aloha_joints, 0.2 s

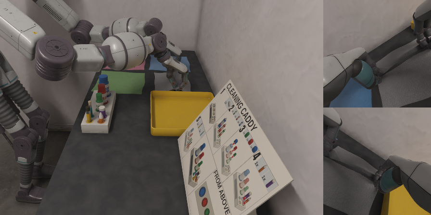R joints 70 25 -65 75 30 -63 50, 861 -72 37, 0 1 -100, 100 1 0, 0, tips 24 56 150, 31 74 154, 6 64 153. L joints 51 13 -25 78 11 -72 24, 858 136 40, -1 0 -100, -100 -3 1, 0, tips 22 -41 152, 30 -59 154, 7 -55 152. Torso joints 528. Base. Camera 716 -1167 611, 6 84 -54, 100 -4 6
[0.890, 0.222, -0.441, 1.360, 0.184, -1.258, 0.418, 0.00, 0.022, -0.041, 0.152, 0.030, -0.059, 0.154, 0.007, -0.055, 0.152, 1.215, 0.429, -1.136, 1.318, 0.517, -1.095, 0.878, 0.00, 0.024, 0.056, 0.150, 0.031, 0.074, 0.154, 0.006, 0.064, 0.153, 0.528, 0.000, 0.000, 0.000]

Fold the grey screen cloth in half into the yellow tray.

[0.902, 0.224, -0.441, 1.373, 0.190, -1.281, 0.408, 0.00, 0.025, -0.071, 0.141, 0.028, -0.040, 0.144, 0.007, -0.050, 0.148, 1.225, 0.434, -1.128, 1.337, 0.529, -1.122, 0.872, 0.00, 0.025, 0.075, 0.141, 0.030, 0.056, 0.147, 0.007, 0.058, 0.150, 0.528, 0.000, 0.000, 0.000]
